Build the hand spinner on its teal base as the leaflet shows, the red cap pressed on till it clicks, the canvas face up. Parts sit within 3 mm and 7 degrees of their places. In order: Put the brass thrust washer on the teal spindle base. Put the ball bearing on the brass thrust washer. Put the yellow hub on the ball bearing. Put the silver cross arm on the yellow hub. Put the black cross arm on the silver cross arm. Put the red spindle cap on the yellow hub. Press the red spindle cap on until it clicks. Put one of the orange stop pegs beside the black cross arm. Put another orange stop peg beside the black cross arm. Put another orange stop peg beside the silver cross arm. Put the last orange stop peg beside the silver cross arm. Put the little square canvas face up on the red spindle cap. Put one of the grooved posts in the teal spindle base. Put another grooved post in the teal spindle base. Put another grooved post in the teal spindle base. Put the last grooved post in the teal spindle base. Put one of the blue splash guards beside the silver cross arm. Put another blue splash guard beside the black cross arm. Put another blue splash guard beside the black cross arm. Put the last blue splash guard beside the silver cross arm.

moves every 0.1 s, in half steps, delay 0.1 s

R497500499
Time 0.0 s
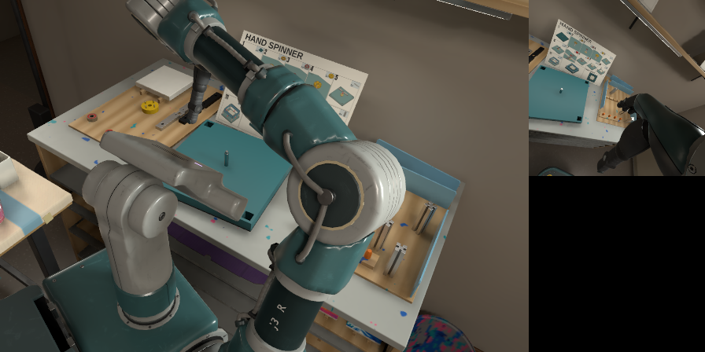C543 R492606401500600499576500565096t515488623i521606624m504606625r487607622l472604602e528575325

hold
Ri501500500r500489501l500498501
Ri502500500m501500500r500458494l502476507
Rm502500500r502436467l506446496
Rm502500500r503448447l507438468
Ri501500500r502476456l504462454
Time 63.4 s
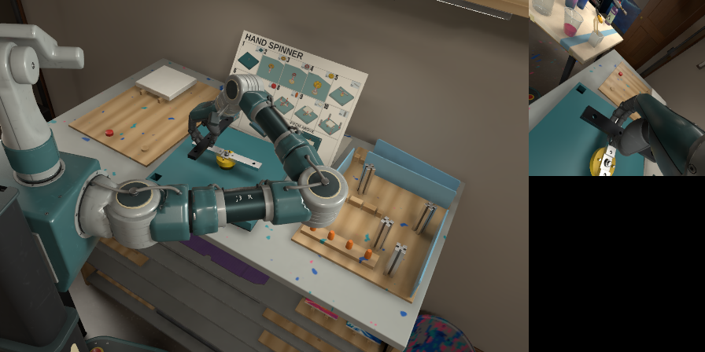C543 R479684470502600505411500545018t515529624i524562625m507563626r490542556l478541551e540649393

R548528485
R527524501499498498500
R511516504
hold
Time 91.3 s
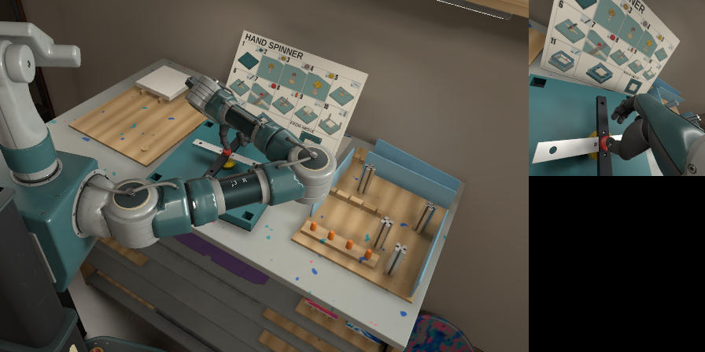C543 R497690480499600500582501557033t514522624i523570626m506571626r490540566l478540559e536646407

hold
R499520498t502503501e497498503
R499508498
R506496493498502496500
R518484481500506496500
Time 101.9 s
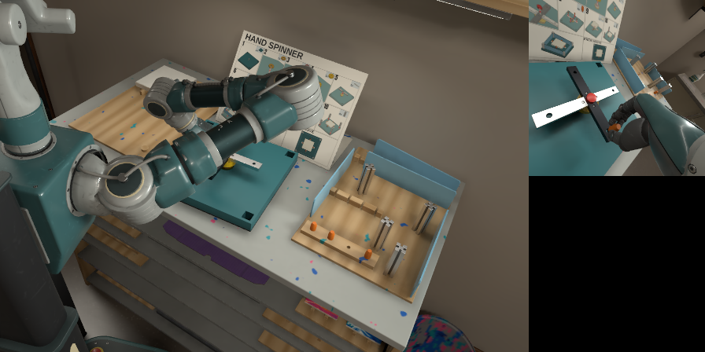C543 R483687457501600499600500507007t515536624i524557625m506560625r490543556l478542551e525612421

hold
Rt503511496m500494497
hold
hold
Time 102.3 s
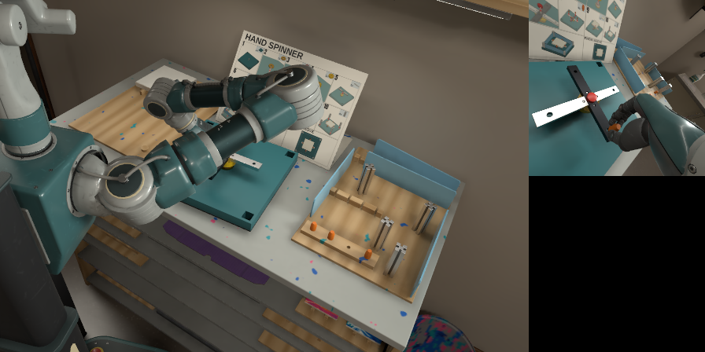C543 R483688457500600499600500508007t516536624i524557626m506560625r490543556l478542551e525611421

R498500496
hold
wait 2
R497500499502500499500
R499504498503500497500
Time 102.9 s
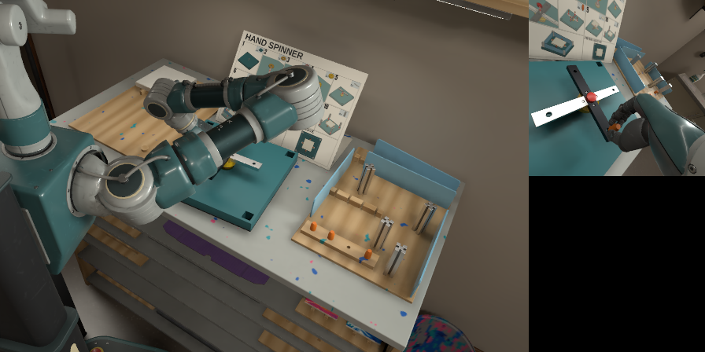C543 R483688457500600499600500508007t516536624i524557626m506560625r490543556l478542551e525611421

R499508498
R499510498
R499510498
R499510498
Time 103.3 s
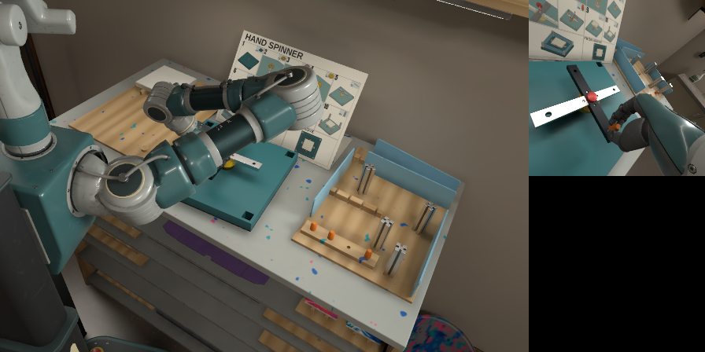C543 R483690457502600500600498508007t516536624i524557626m506560625r490543556l478542551e525612422

R497510499
R497510499
R497506499
Rt501511497
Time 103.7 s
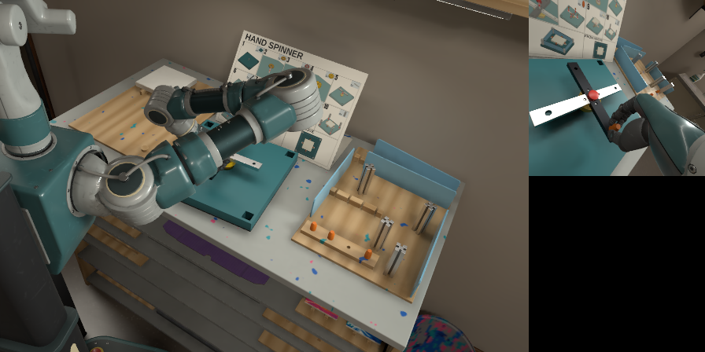C543 R483692457502600500600498508007t516536624i524557626m506560625r490543556l478542551e525614423

R497500497
hold
hold
hold
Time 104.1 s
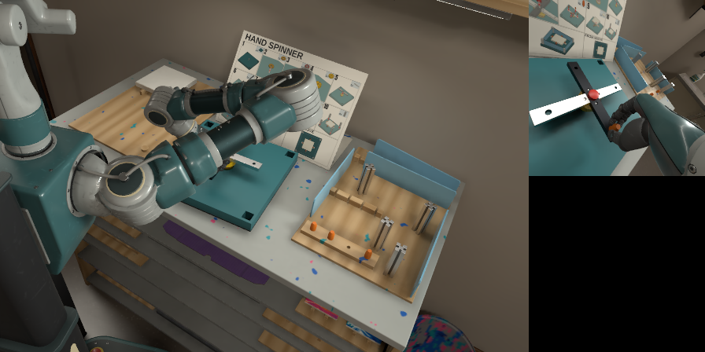C543 R483692457502600500600498508007t516536624i524557626m506560625r490543556l478542551e525614423

Rt501508497i499495498m500496498
Rt500503499i500498499m500499499
R497498499t500499500i500501500m500501500
Rt500499500i500502500m500501500
Rt500498500i500502500m500502500
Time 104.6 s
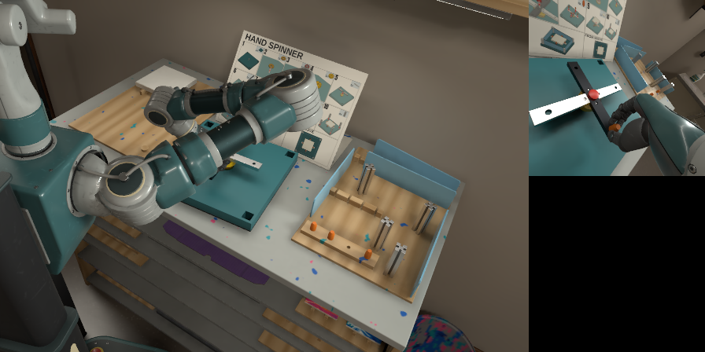C543 R483692457502600500600498508010t516535624i525558626m507561625r490543556l478542551e525614423

Rt500498500i500503500m500502500
Rt500494500i500507500m500506500r500499501l500499501
Rt500494500i499508500m500506500r500499502l500500503
Rm500504500r500498506l501498505
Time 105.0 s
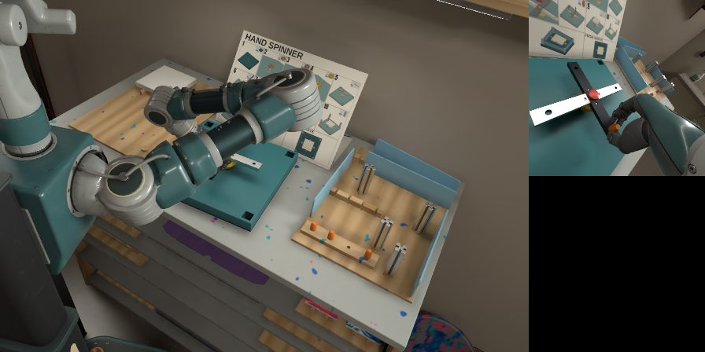C543 R483692457502600500600498508018t516531624i524563625m507565625r490543556l478541552e525614423

Rt499497500m500501500r500499504l500499503
Rr500497504l501497504
Rr500499505
R497496499l501499503
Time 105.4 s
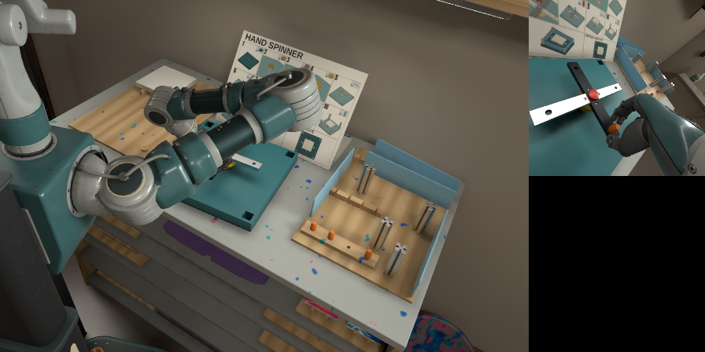C543 R483692457502600500600498508025t515527624i524567625m507567625r490541561l478540556e525614423

R497484499
R499472498
R504458494r500500501l500501501
R515450489
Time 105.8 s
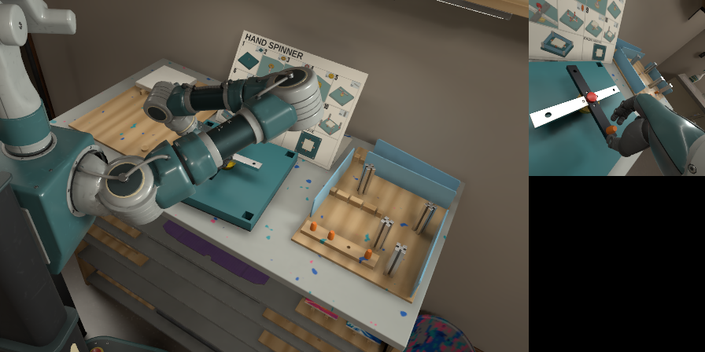C543 R483688457502600500600498508026t515527624i524567625m507567625r490540565l479539559e525613422

R542452475
R570462461500502500500e551508397
R588474451500504500500e556526375
R594480450500504500500e551548366
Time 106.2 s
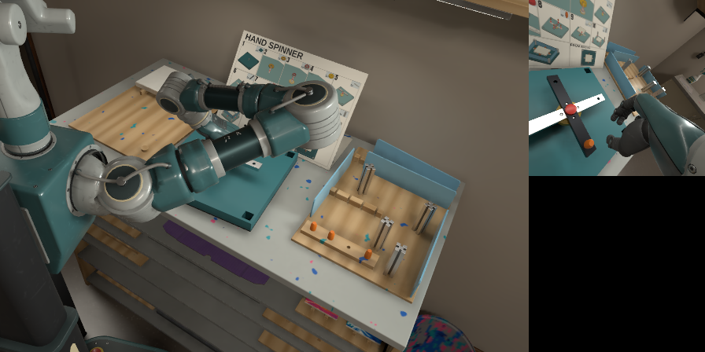C543 R494679451501600500600499507026t515526624i524567625m507567625r490540566l479539560e532611408

R594488450500504500500e542568362
R595492447
R595494447499504498500
R596498449
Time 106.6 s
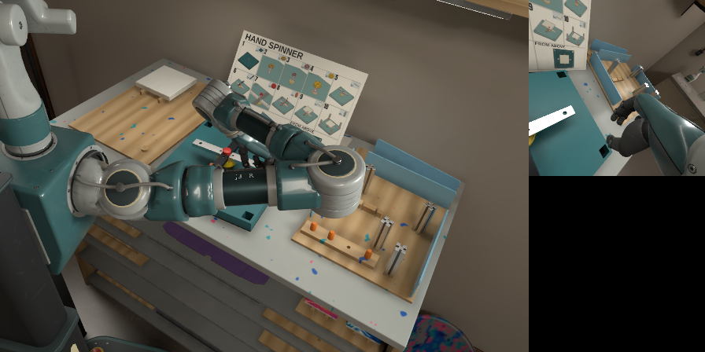C543 R515677441500600500600500505026t515526624i524567625m507567625r490540566l479539560e541624379

R596500449499504498500
R597502447e475580393
R597504447501504497500e468560403
R597506447e464546413
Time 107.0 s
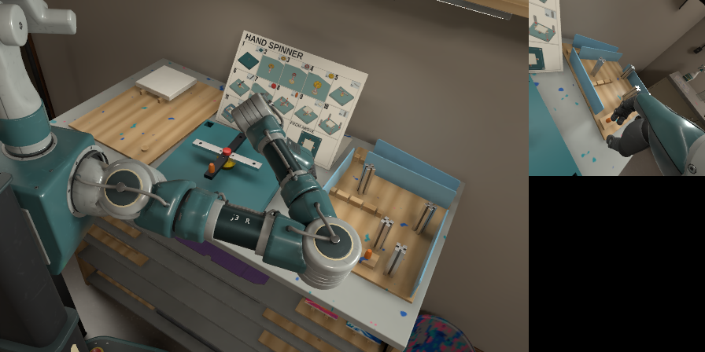C543 R535677430500600500600500502026t515526624i524567625m507567625r490540566l479539560e538643356

R598506448499504498500e466538428
R598508450499504498500e467532440
R596512451e469528450
R596516451501504497500e472522456
